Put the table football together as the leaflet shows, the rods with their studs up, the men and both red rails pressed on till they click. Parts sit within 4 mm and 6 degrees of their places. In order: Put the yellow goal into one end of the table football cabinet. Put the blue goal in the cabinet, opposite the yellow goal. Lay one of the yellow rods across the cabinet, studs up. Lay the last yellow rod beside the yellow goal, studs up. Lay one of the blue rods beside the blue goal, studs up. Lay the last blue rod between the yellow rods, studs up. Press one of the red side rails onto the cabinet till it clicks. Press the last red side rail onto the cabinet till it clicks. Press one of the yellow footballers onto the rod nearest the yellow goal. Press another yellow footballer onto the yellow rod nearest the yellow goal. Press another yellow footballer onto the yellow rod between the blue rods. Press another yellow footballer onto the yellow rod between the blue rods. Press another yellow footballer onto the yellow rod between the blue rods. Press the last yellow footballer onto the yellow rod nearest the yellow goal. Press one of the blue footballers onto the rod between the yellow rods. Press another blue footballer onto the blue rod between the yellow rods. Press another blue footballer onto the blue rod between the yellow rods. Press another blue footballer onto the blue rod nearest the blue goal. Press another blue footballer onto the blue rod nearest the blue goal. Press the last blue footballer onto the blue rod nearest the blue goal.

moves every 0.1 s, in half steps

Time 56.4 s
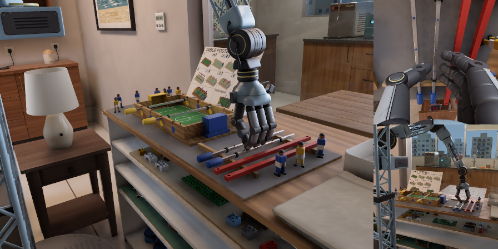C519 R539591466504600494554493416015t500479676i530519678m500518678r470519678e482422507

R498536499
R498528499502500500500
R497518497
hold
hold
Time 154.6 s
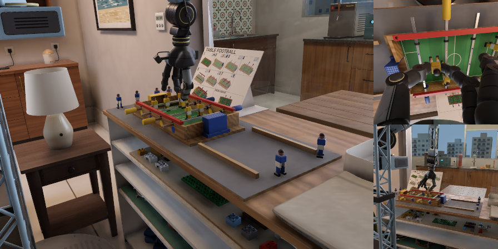C519 R486567533496599511458488590015t500480675i530599675m500518677r470599675e463386499

R453530543500504502500
R476526519
R491514506
hold
hold
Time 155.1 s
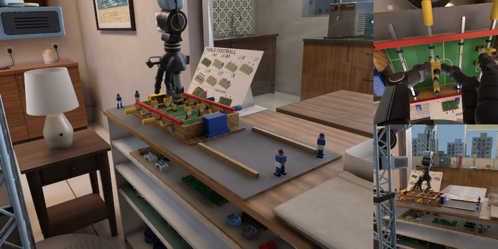C519 R480572540495599511459488591015t500480675i530599675m500518677r470599675e465389508

hold
hold
R500504498501498498500
R501506498501496496500
R501508498
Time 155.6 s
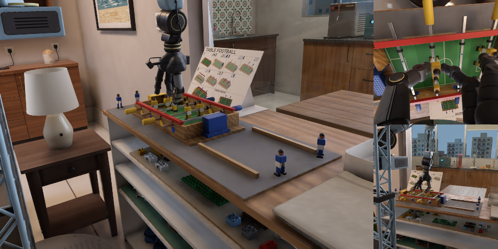C519 R480572539496599512458488590015t500480675i530599675m500518677r470599675e465389508

R500508498
R497510497
R497512497
R498518499
R500520498
